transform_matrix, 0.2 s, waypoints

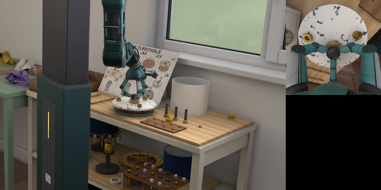R 376 252 862, 0 -1 -100, -98 -19 0, 35, tips 0 -26 136, 23 13 135, -22 13 136. Base. Camera -869 -1530 1449, 57 78 -25, 82 -57 6
matrix: 0.194 -0.981 -0.003 0.376 -0.981 -0.194 -0.008 0.252 0.007 0.004 -1.000 0.862; gripper: 0.035; thumb: 0.000 -0.026 0.136; index: 0.023 0.013 0.135; middle: -0.022 0.013 0.136
base: 0.000 0.000 0.000

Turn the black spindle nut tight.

matrix: 0.436 -0.900 -0.003 0.376 -0.900 -0.436 0.001 0.252 -0.002 0.002 -1.000 0.863; gripper: 0.030; thumb: 0.000 -0.023 0.137; index: 0.021 0.012 0.137; middle: -0.019 0.011 0.136
